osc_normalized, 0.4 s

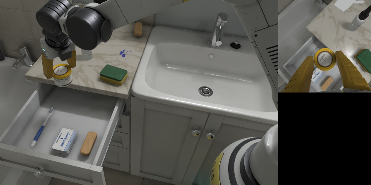R 720 -194 248, 29 -23 -93, -60 -80 1, 67. Camera 336 342 788, 13 -67 -73, -97 -22 3

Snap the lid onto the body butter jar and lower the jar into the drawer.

[0.132, 0.214, -0.422, 0.004, 0.001, 0.051, -0.03]
